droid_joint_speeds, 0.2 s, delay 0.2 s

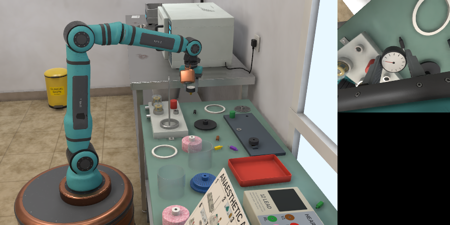R joints -29 0 106 0 74 126, 575 284 125, 1 0 -100, 99 -11 1, 46. Base. Camera 685 -1605 849, -11 90 -41, 99 11 -1

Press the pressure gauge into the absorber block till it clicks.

[-0.20, -0.14, 0.27, 0.00, -0.12, 0.20, 0.65, 0.000, 0.000, 0.00]
